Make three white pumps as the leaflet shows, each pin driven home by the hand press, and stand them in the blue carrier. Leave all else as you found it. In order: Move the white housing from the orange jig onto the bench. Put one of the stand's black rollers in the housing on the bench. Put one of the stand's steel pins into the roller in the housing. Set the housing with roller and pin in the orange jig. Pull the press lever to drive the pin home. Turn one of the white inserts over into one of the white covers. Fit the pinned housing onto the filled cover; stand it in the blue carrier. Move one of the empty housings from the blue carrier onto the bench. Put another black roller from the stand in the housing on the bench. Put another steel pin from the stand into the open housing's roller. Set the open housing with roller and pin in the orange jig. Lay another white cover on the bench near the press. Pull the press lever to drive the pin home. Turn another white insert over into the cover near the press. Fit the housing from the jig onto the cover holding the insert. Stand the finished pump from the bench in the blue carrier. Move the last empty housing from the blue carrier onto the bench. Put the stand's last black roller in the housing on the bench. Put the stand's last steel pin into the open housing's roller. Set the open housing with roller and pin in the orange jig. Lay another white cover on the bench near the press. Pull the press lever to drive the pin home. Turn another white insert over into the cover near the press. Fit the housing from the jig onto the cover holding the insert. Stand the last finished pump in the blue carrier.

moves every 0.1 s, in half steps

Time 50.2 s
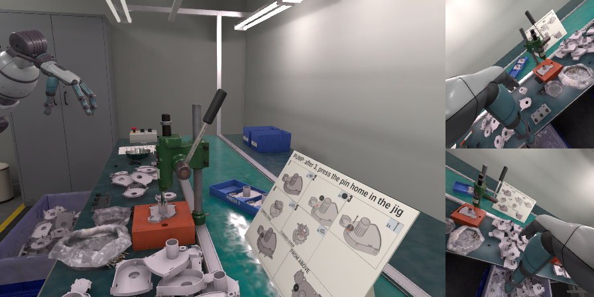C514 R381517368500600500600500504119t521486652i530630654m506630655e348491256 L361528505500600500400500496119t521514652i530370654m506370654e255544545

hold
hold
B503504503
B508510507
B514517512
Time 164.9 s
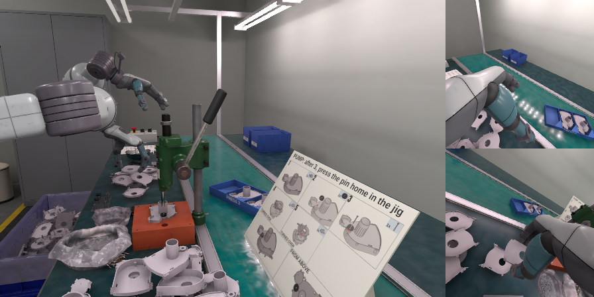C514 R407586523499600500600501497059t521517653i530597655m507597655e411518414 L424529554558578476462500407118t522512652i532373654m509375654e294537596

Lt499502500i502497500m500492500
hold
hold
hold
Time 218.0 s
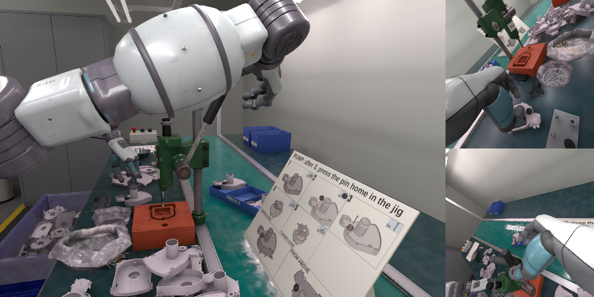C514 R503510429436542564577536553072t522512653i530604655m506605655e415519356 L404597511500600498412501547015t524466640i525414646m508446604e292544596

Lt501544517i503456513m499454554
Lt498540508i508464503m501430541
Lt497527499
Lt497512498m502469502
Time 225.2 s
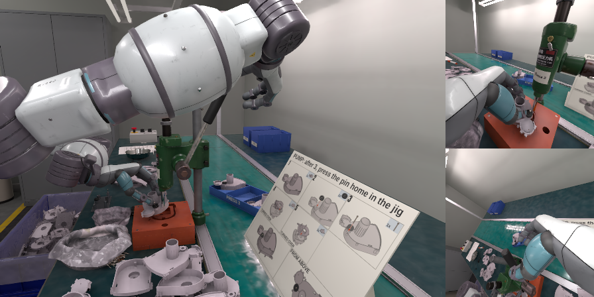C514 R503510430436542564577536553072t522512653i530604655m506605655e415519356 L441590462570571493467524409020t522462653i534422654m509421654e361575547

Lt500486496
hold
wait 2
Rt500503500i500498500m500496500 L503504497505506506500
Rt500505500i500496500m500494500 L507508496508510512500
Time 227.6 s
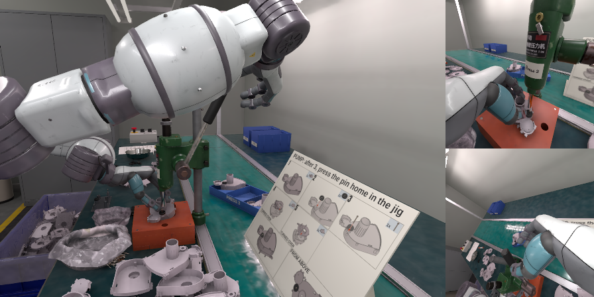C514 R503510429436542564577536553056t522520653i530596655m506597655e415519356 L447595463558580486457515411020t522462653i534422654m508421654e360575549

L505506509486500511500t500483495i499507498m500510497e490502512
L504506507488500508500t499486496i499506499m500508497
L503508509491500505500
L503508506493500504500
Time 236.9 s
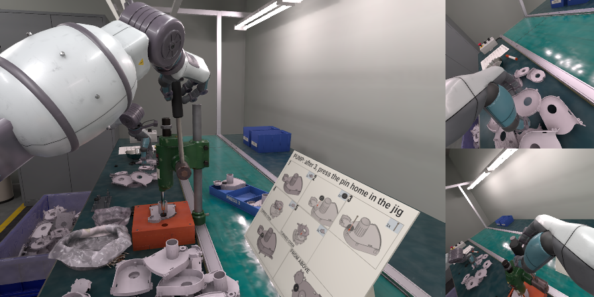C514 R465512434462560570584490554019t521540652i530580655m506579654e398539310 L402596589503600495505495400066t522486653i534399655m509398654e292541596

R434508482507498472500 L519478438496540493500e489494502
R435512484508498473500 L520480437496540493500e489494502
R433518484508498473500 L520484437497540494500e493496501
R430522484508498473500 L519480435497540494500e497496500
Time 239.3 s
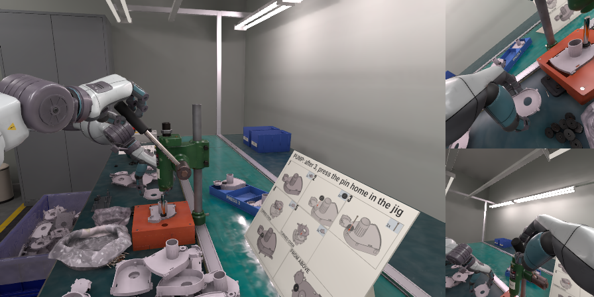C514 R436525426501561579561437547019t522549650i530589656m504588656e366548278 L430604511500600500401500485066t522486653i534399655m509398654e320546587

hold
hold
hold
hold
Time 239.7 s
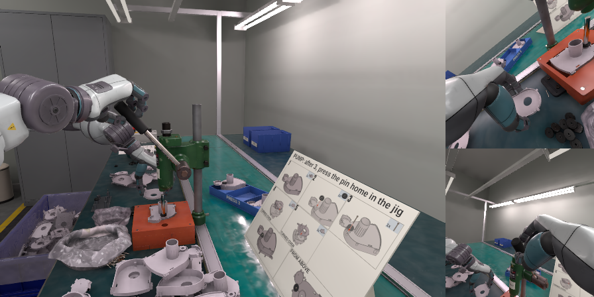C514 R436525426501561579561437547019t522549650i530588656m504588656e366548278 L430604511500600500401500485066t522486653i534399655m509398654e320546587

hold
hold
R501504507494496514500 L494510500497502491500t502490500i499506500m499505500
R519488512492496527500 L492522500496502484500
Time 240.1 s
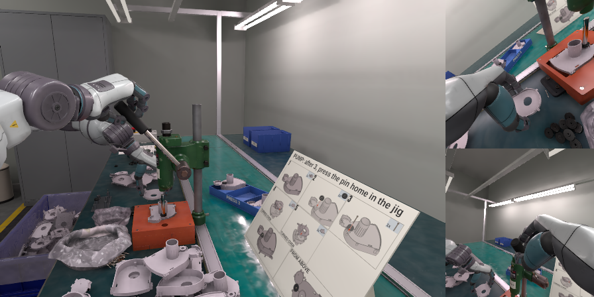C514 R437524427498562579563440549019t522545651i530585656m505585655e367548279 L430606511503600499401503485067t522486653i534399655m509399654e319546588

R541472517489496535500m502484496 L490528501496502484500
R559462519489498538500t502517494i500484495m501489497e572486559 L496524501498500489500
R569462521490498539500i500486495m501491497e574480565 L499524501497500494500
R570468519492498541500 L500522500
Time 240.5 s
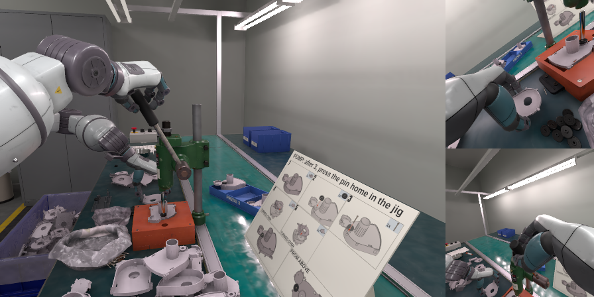C514 R448517430481564575575461553019t522542651i531582655m505582655e380546289 L429610511510599497402510486067t523486653i534399655m508399654e314550589

R572474521490500539500 L499516501
R574478521490500539500 Lt500489499
R577484521490500539500
R579490522492500538500e558472577
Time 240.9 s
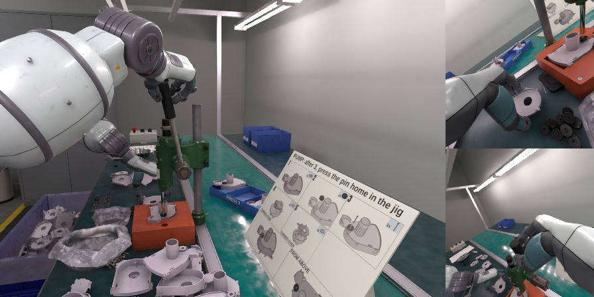C514 R462512433464561570582486555019t523543651i531583655m505582655e394542304 L429611511510599497402510485066t523486653i534399655m508399654e314551589

R579496522492500538500 L500502500
R579502522490502536500
R577508521490502536500
R577514521490500536500 Lt499490499
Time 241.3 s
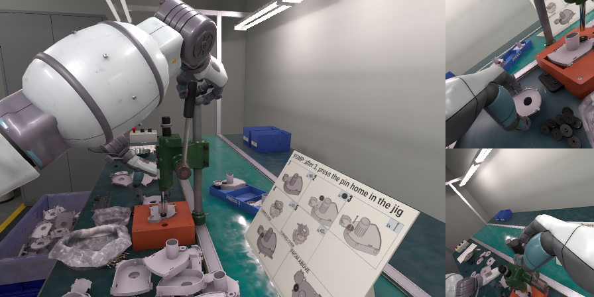C514 R477512437449554567583510555019t523543651i531583655m505582654e404537320 L429612511510599497402509485066t523486653i534399655m508399654e314551589

R567518519493500534500
R556518516493500528500e530478570
R545518513494502522500t500518494m501493499e522478556
R538516511494502520500e517482550
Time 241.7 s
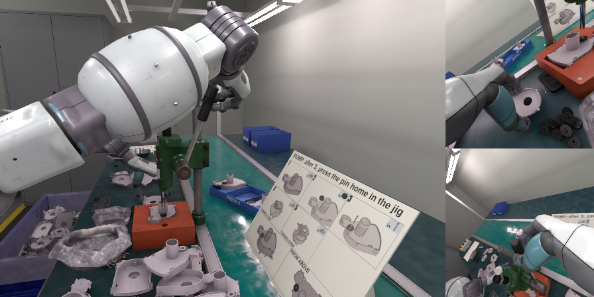C514 R488515439439546565579529554019t524544651i531584655m506582655e411533335 L429612511510599497402509485066t522486653i534399655m508399654e314551589

R528514509495500515500e513488543
R520512506497500511500e510490531
R510506505
hold
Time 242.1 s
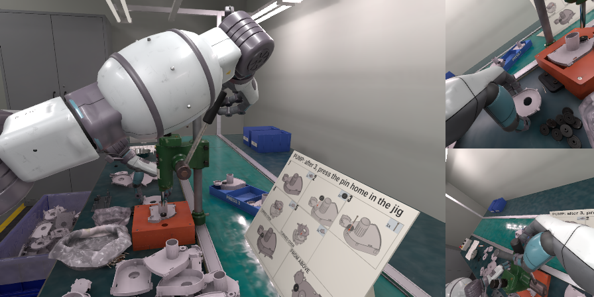C514 R492517440436543564577535553018t524544651i531584655m506582655e413530342 L429612511510599497402509485066t522486653i534399655m508399654e314551589

hold
Lt498489499m501504499
hold
R499500501t499509497i499492498m500496499 Lt500495500i500503500m500502500
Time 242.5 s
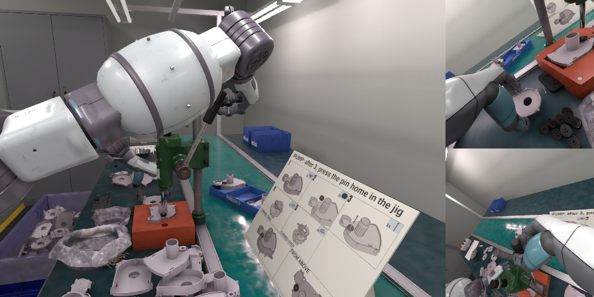C514 R492517440436544564577535553019t524544651i531584655m506582655e413530342 L429612511510599497402509485066t521486653i534399655m509398654e314551589

R500498500t500499500i500499500m500499500 L500498500t501500500i499500500m499500500
R501498499501500501500i500501500m500501500 Lt501501500i500499500m499500500
L500496500m500499500
R501498499t500499500m500501500 L499496501t500501500i500499500m500499500
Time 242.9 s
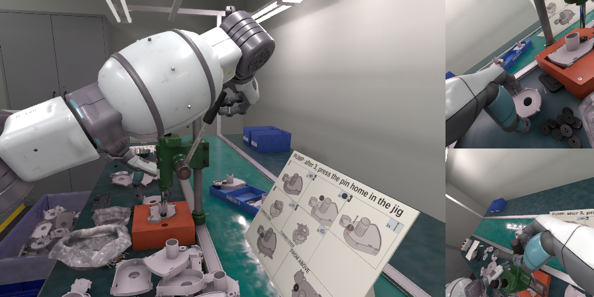C514 R492517440436543564577535553023t524542651i531586655m505583656e413530343 L429611511510599497402509485071t522488653i534397655m509397654e314551589

R503496497i500501500m500501500 L499494501i500499500m500499500
Rt500495500i500504499m500505499 L500496500t500504500i500495500m500495500
R502498496t498488501i500507499m500508499 L500496500t500508500i500491500m500491500e503488500
R509496489t498484501i499510499m500509499 L500488500e501486501
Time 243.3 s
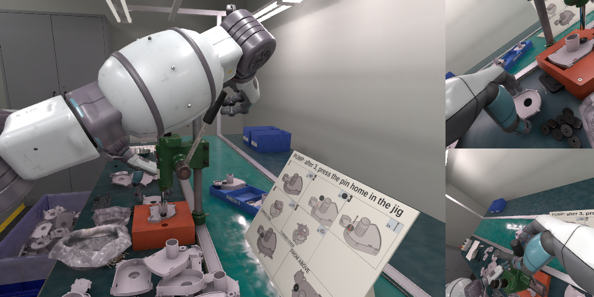C514 R492516439436543564577535553037t523533652i531592655m505590655e413530343 L429610512510599497402510485084t522494653i533390655m509390655e314550589

R523488478t498484501i499509500m500509500 L500470500t500504500i500497500m500497500
R535480470t499486501i500509500m500510500 L501450499
R539478466t499487501i500509500m500510500 L503434500t500499500
R538478467499500501500t500488500i500510500m500510500 L500434500
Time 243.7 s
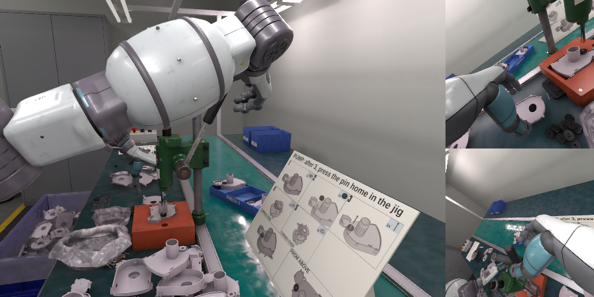C514 R499512433436542564577535553068t521515653i530605655m505602655e414526348 L429600511510599497402510485087t522496653i533388655m509388655e314547590

R536480469t500489500i500509500m500510500 L500440500e501472501
R526484478499500501500i500505500 L500460500
Ri500501500 L500480500
R503500497
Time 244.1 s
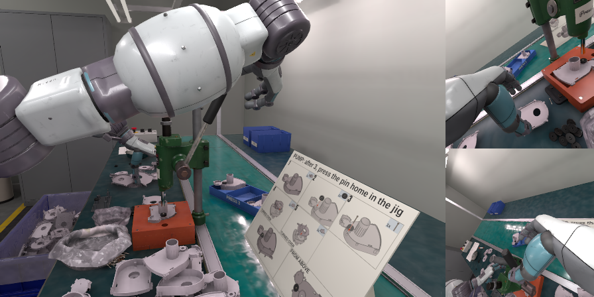C514 R504510429436542564577536553084t521506653i530611655m505611655e415519356 L429593511510599497402510486087t522496653i533388655m509388655e314543590

L500500500
hold
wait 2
L501502501
hold
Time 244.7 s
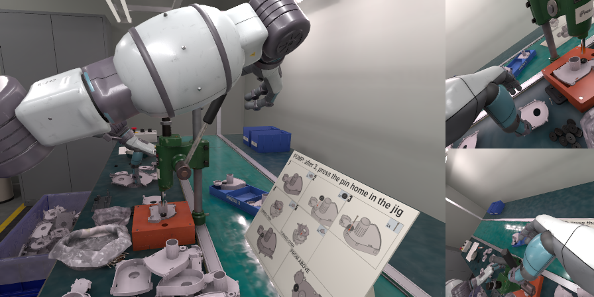C514 R504510429436542564577536553084t521506653i530611655m505611655e415519356 L429593511510599497402510486087t522496653i533388655m509388655e314543590

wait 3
Lt500502500i499497500m500507499
Lt500508501i495491500m499527489
Lt500514500i492486499m499550463
Lt500514499i492487498m500545447
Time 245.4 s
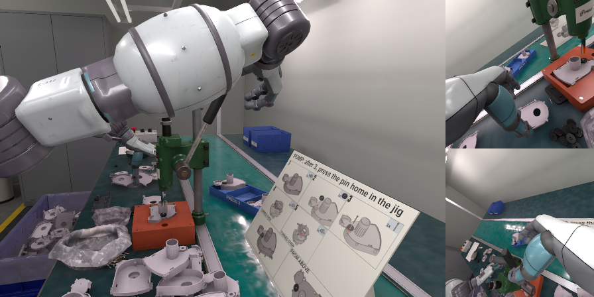C514 R504510429436542564577536553084t521506653i530611655m505611655e415519356 L429593512510599497402510486084t522504654i528378655m507422639e314543590

Lt500509498i493492498m502524455
Lt500504499i496497499
hold
Lm500500498
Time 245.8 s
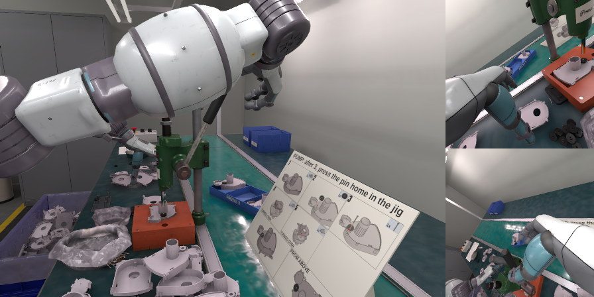C514 R504510429436542564577536553084t521506653i530611655m505611655e415519356 L429593512510599497402510486085t521514652i522370653m509446594e314543590

L500498506t500494501i500502500
L492486532t500491501i500505501
L482472563501502501500t500489501i500507502
L475470593500504503500t500490500i500506500e423480526
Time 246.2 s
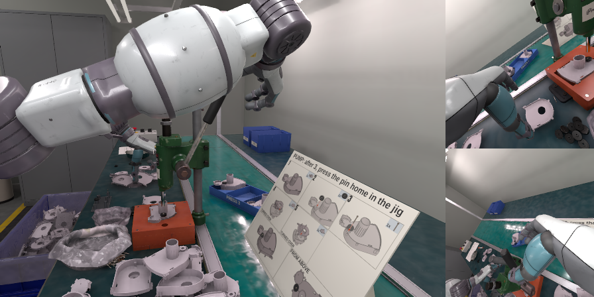C514 R504510429436542564577536553084t521506653i530611655m505611655e415519356 L428591517510599498401509486071t522504653i522380656m509445593e309542592

L470478608500504503500t500490500i500506499e416480524
L468488618500502503500t499490500i499507499e409486523
L468496615501502504500t500490499i500508499e417494517
L470500616t500490495i499509500e417494514
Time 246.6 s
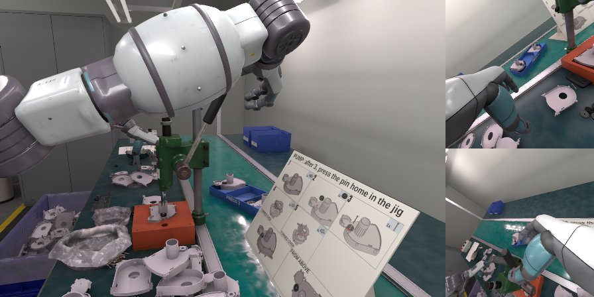C514 R504510429436542564577536553084t521506653i530611655m505611655e415519356 L421587540508600498401507488054t521491653i521389655m509445593e292539596

L468506615501502504500t502489487i500510495
L470506616t502489483i501510490
L468510615500504503500t501495489i502509485
L468514615501504501500t501496493i502505492
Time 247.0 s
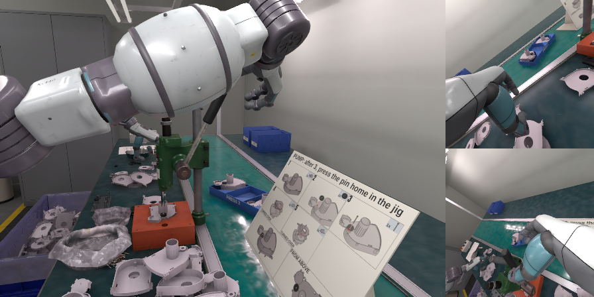C514 R504510429436542564577536553084t521506653i530611655m505611655e415519356 L416589560506600498401506490033t524478638i522402647m509445593e278539598

L470514614503502503500t501496496i499498507m500500498
L470518614503502503500t500499497i499497504m500500499
L470520614501502504500i501503492e462494500
L470524614i501502492m500500501
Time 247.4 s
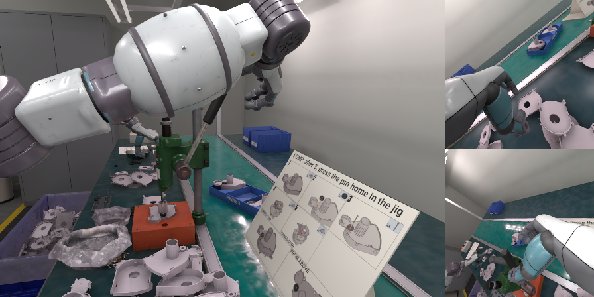C514 R504510429436542564577536553084t521506653i530611655m505611655e415519356 L409592585504600499400503492030t524475633i523405643m509445592e268539598

L471524612501502501500i501503492
L468530612503502503500t500499501i500501501
L470534611501502504500t500496500i500504501m500500497
L471540607501502504500t501493499i501506500m500501496
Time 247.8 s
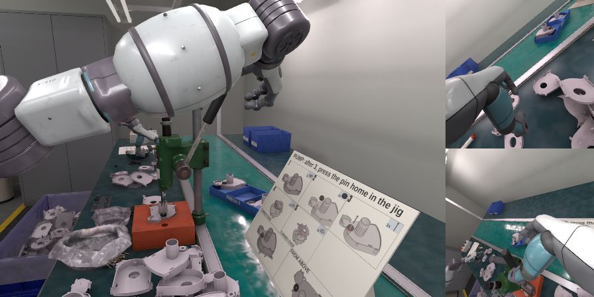C514 R504510429436542564577536553084t521506653i530611655m505611655e415519356 L403598608501600499400501494027t524474633i524408639m509445592e264540598

L471544604m500500496
L476548588501502501500t500504500i500498496m500500503
L481546567501502501500
L490530536
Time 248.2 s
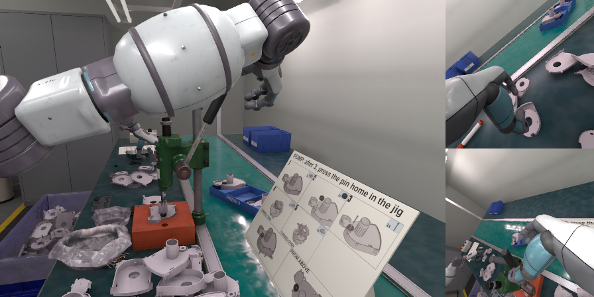C514 R504510429436542564577536553084t521506653i530611655m505611655e415519356 L398607626500600499400500496026t524474633i525409635m509446592e264541598

L497512514
hold
hold
hold
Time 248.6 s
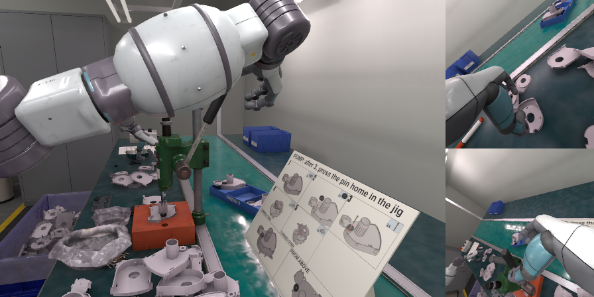C514 R504510429436542564577536553084t521506653i530611655m505611655e415519356 L398608628500600500400500496028t524476633i525408635m509446593e264542598

hold
L500518497e504494502
L500534494
L502540493
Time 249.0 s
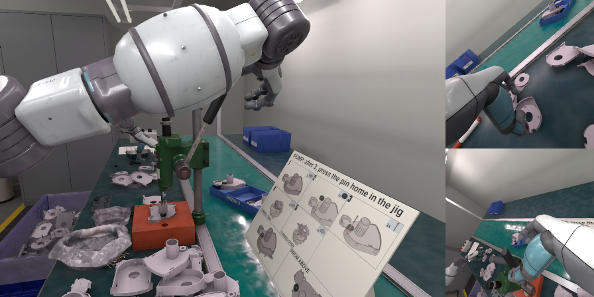C514 R504510429436542564577536553084t521506653i530611655m505611655e415519356 L398612627500600500400500496028t524476633i525408635m509446593e265541598

L499534496
L500528500
L500526500
L501518499
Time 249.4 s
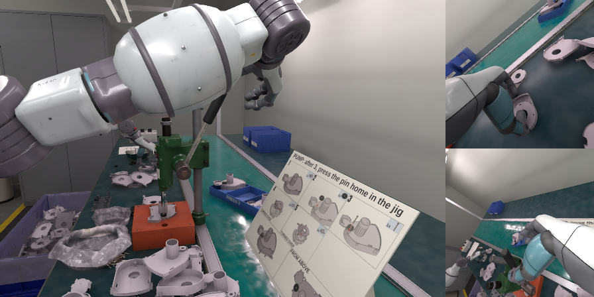C514 R504510429436542564577536553084t521506653i530611655m505611655e415519356 L398618627500600500400500496028t524476633i525408635m508446593e265543598

hold
Li500499501
hold
hold
Lt500497500i500503500
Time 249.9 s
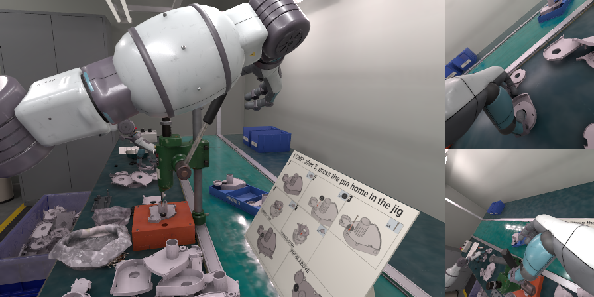C514 R503510429436542564577536553084t521506653i530611655m505611655e415519356 L398618627501600500400501495028t524476633i525408635m508446593e265543598

Lt500494500i501506500
Lt500491500i501509500
Lt500490500i501511500
Lt500496500i500501500
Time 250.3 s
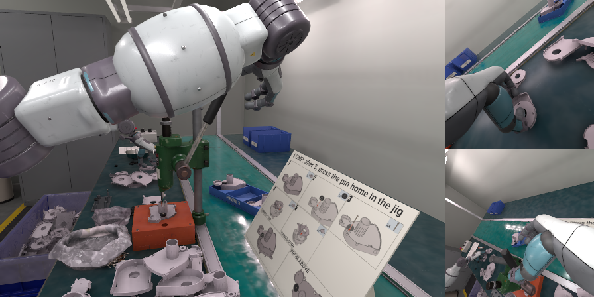C514 R504510429436542564577536553084t521506653i530611655m505611655e415519356 L398618626501600500400501495019t524470634i525414636m509446593e265543598

Lt501499498i501504498m500500498
Lt501494497i502509496m500501496
Lt501489496i502514495
Li502512496m500500496
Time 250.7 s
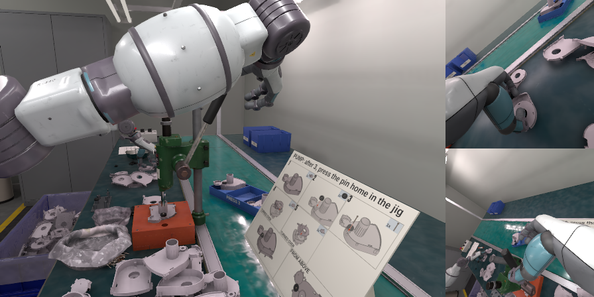C514 R504510429436542564577536553084t521506653i530611655m505611655e415519356 L398618626501600500400501495019t524470633i525415634m509446589e265543598

Lt501486495i503514495m500500496
L499498501i502514495m500500496
L500482500499500501500m500500496
L500462492496496501500
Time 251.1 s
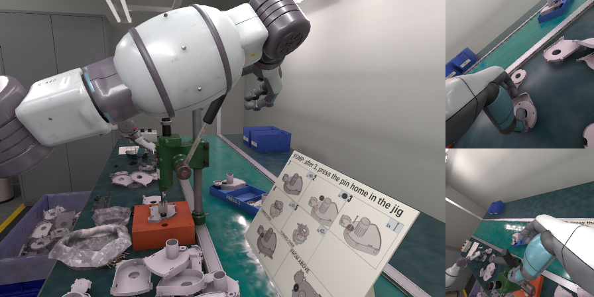C514 R504510429436542564577536553084t521506653i530611655m505611655e415519356 L398616626500600499400500495019t525470634i525415635m509446584e265542598

L502448479493492501500t500490497i502510497m500500496
R493484498499500501500 L503440459487486504500t500494498i501507498m500500496
R486460500494502505500 L506434437480480502500i501506498
R470438498486502511500 L508432421476476501500m500499498
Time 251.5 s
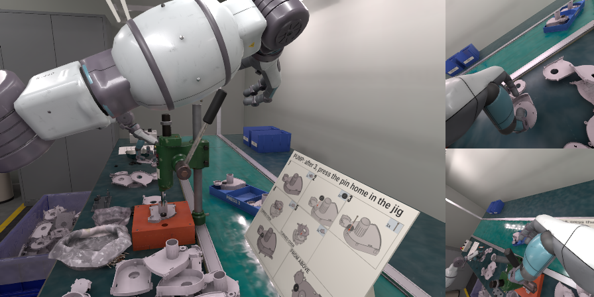C514 R502505429435542564576540551084t521506653i530611655m505611655e415517356 L399604616500599489401498484019t525470634i525416635m509446580e263541598

R455426493480504516500 L506434412472474499500t500492497i501508497m500498499
R441432493475506520500e484448480 L504436411472476499500t500491496i502509496
R434452491475510523500e484470457 L503438410472478496500t500489496i502511496
R429472495477512525500e486488444 L503438407473480495500t500488495i502512495e477490499
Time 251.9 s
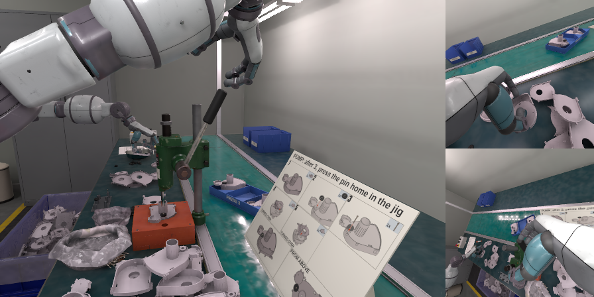C514 R490493428432542560571558539084t521506653i530611655m505611655e412508353 L400591598505596471405495469019t525470634i526415635m509444579e259538598

R425492496477514525500 L500444407472480493500t500487495i502513495
R419496507479514525500 L503440407473482492500
R412514511481516526500 L500446407472484491500
R410524518484518526500 L500442407472484488500
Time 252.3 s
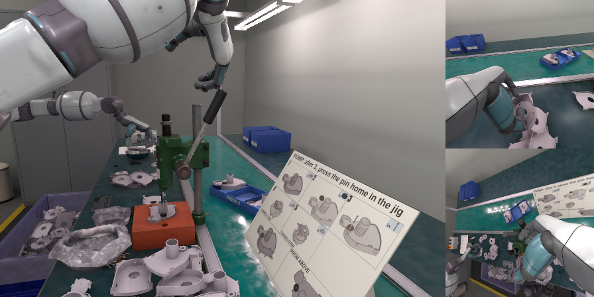C514 R473494430432539562563574522084t521506653i530611655m505611655e409510340 L400579578515588455409494458019t524470634i525415635m509444579e255537597

R410530521486520526500e481526433 L500444407472486488500
R409536525489522527500e481522436 L500444404472488488500
R411542528491522525500e479522440 L500446407472492488500
R414546531494522525500 L500446407472492485500
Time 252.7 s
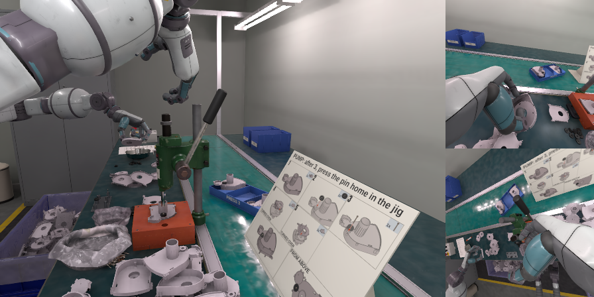C514 R458500435435534569553584509084t521506653i530611655m505611655e405515326 L401569561525579443412493452019t524470634i525415635m509444579e251537597

R416552533496522525500 L500450404472494485500
R418552536496522525500 L502448402471496484500
R420556534499522525500 L502450402469498482500
R422558537502522526500 L502452405469500482500e500492500
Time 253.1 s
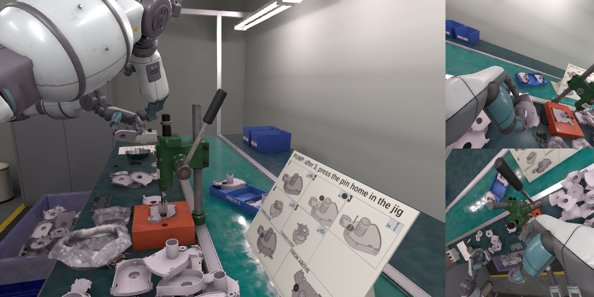C514 R439512443443523579536593499084t521506653i530611655m505611655e401522317 L401557539536561429413493450019t524470634i525415635m509444579e249537597

R422558540504522524500 L503450404469502482500
R425556543505522526500 L503452401469506482500
R428562546505522526500 L505458400469508482500
R431560549506520527500 L509458401468508481500
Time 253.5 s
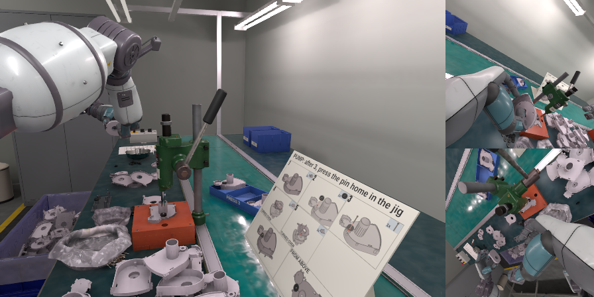C514 R424523452453512587520598497084t521506653i530611655m505611655e397528309 L402546519539540417411494455019t524470634i525415635m509444579e252536597

R432560553508520526500e489526480 L512460401468510481500
R433556557511520526500 L512462398467514482500e556502507
R434546564509520524500 L515464396467516482500e571506505
R444534563509518522500 L516466403471514484500
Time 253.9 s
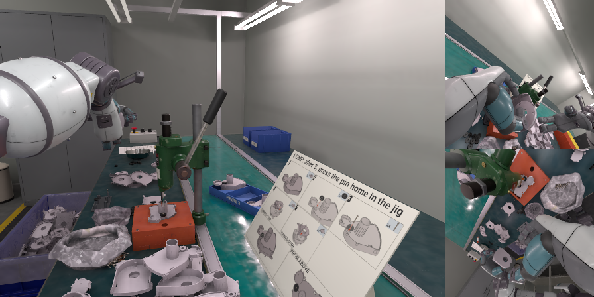C514 R411532464464500593502600501084t521506653i530611655m505611655e396532307 L404537498535516408407497464019t524470634i525415635m509444579e263537598

R456524558508514517500 L515482417476512489500
R472514540507508510500 L512486445485508492500
R487504521 L506494475490504495500
L500496494
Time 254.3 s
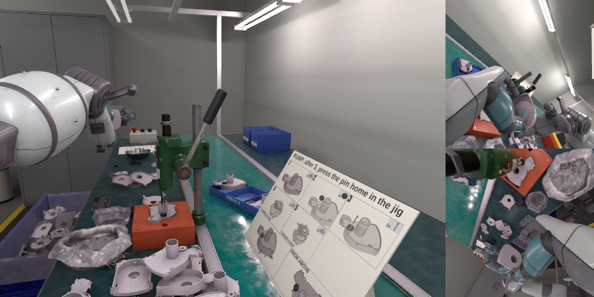C514 R407535471469494595496600505084t521506653i530611655m505611655e398534310 L406534488531506405405498469019t524470634i525415635m509444579e274544598

R501498499500500500500
hold
hold
R501500501
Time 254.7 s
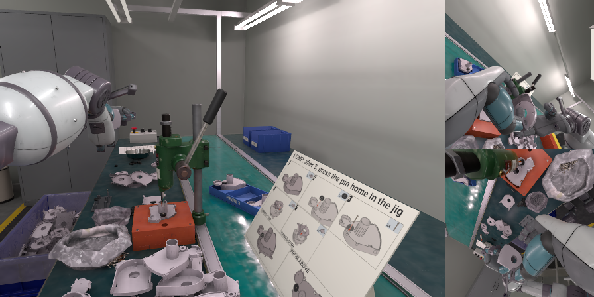C514 R407534471469494595496600505084t521506653i530611655m505611655e398534310 L406534488531506405405498469019t524470634i525415635m509444579e274544598

hold
hold
R491502520500510506500
R483506538498518510500
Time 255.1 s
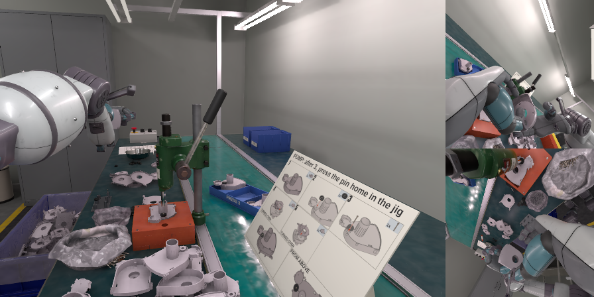C514 R406535473473494596494600505084t521506653i530611655m505611655e399534311 L406534488531506405405498469019t524470634i525415635m509444579e274544598

R479506545500516508500
R485502539500510506500
R489500535
R493498531e515482530
